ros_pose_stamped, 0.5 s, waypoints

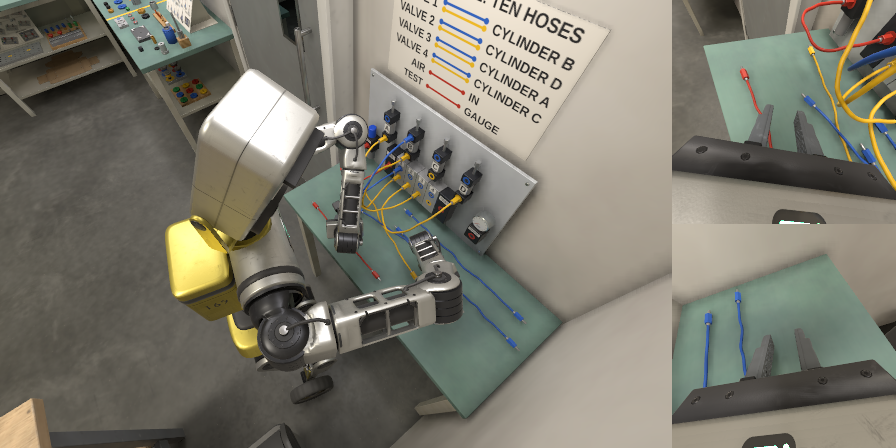R 481 -218 66, 12 -78 -61, -99 -15 -1, 31. L 305 171 98, 24 75 -62, 95 -32 -2, 31. Base. Camera 110 -379 986, 16 51 -84, 93 -37 -5
right_pose: {position: {x: 0.4806, y: -0.2182, z: 0.0660}, orientation: {x: 0.679, y: -0.589, z: 0.337, w: 0.282}}
right_gripper: {position: 0.0305}
left_pose: {position: {x: 0.3054, y: 0.1709, z: 0.0976}, orientation: {x: -0.733, y: -0.522, z: -0.348, w: 0.264}}
left_gripper: {position: 0.0305}
base: {forward: 0.0000, left: 0.0000, turn_left: 0.000}

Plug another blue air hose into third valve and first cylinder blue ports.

right_pose: {position: {x: 0.5315, y: -0.2128, z: 0.0480}, orientation: {x: 0.666, y: -0.604, z: 0.325, w: 0.295}}
left_pose: {position: {x: 0.3115, y: 0.1576, z: 0.0686}, orientation: {x: -0.717, y: -0.543, z: -0.350, w: 0.261}}
base: {forward: 0.0002, left: 0.0001, turn_left: 0.000}
